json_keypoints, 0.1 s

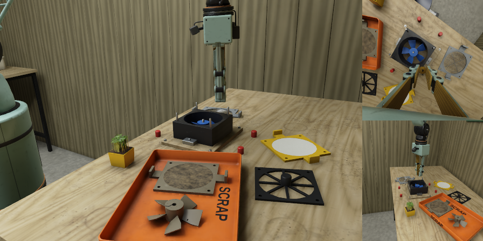R 493 -561 136, 2 -1 -100, 91 42 1, 24. Base. Camera -371 -1000 408, 77 53 -35, 55 -83 -5
{"arm": {"points": [490.2, -558.9, 255.8, 472.7, -569.7, 135.6, 512.5, -551.5, 136.1]}, "base": [0.0, 0.0, 0.000]}

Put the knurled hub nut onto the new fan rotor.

{"arm": {"points": [445.5, -539.6, 244.8, 436.7, -543.8, 124.8, 454.9, -535.6, 124.9]}, "base": [-0.1, 0.0, 0.000]}
